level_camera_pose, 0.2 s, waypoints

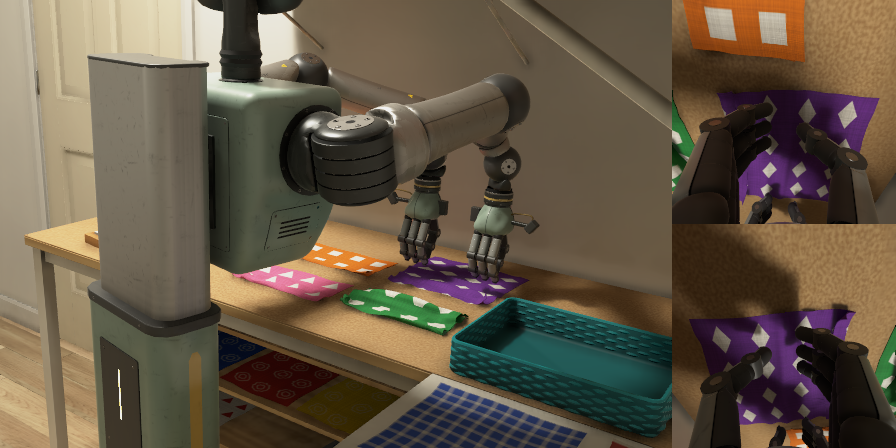R 346 547 1542, -3 100 -3, -61 -4 -79, 28, tips 0 -24 145, 23 22 147, 0 22 147, -23 22 146. L 209 545 1642, -2 100 -3, 61 4 79, 28, tips 0 24 145, 23 -21 146, 0 -22 147, -23 -22 147. Base. Camera 1373, 1 28 96, 100 -3 0
R587637636497600497439496421028t500500500i500500500m500500500r500500500 L552636661498600497561504579028t500500500i500500500m500500500r500500500 B500500500

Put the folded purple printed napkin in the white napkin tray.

R588638637498600498439497421029 L553638662498600497562504579028m500499499 B500499500
